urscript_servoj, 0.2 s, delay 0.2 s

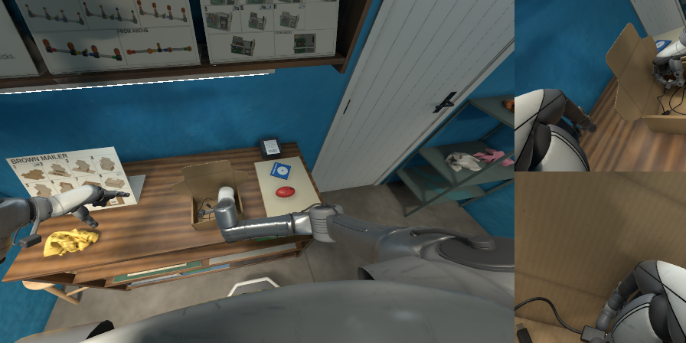R joints 32 11 -81 85 -17 -75 110, 547 87 884, 23 19 -96, 96 -20 19, 3, tips 18 38 122, 19 64 124, 7 49 68, -11 46 61. L joints 12 102 -57 117 -7 8 77, 458 426 1092, 11 -9 -99, -76 64 -14, 73, tips 9 10 133, 16 -112 134, 6 -47 80, -11 -43 71. Torso joints 931. Base. Head -10 52. Camera 128 -9 1622, 60 -11 -79, -17 -99 0
servoj([0.5668, 0.1994, -1.4068, 1.4787, -0.3045, -1.3030, 1.9196]) # right
rq_move(249) # right
set_thumb([0.018, 0.038, 0.122]) # right
set_index([0.019, 0.064, 0.124]) # right
set_middle([0.007, 0.049, 0.068]) # right
set_ring([-0.011, 0.046, 0.061]) # right
servoj([0.2074, 1.7812, -1.0017, 2.0448, -0.1217, 0.1471, 1.3457]) # left
rq_move(75) # left
set_thumb([0.009, 0.010, 0.133]) # left
set_index([0.016, -0.112, 0.134]) # left
set_middle([0.006, -0.047, 0.080]) # left
set_ring([-0.011, -0.043, 0.071]) # left
set_torso([0.931])
set_base([0.000, 0.000, 0.0000])
set_head([-0.1714, 0.9089])

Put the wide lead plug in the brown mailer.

servoj([0.5309, 0.1473, -1.4198, 1.3309, -0.3735, -1.2561, 2.0157]) # right
rq_move(255) # right
set_thumb([0.020, 0.043, 0.120]) # right
set_index([0.020, 0.060, 0.122]) # right
rq_move(76) # left
set_index([0.016, -0.112, 0.135]) # left
